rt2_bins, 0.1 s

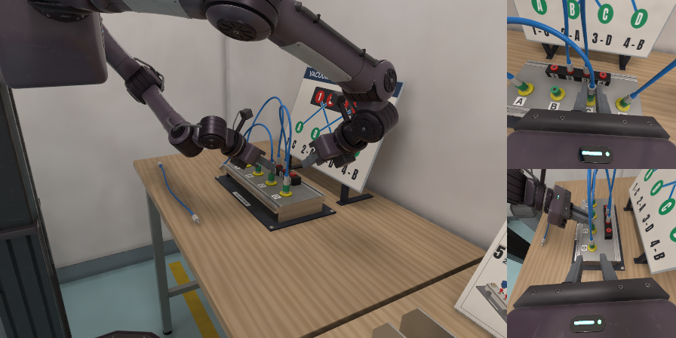R 542 -268 182, -6 77 -64, 100 8 0, 32. L 525 -88 116, 82 7 -57, 9 -100 -1, 15. Base. Camera 55 -902 478, 43 82 -37, 89 -46 0

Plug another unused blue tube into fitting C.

0 128 128 128 128 128 128 182 128 128 127 128 128 128 255 128 128 128
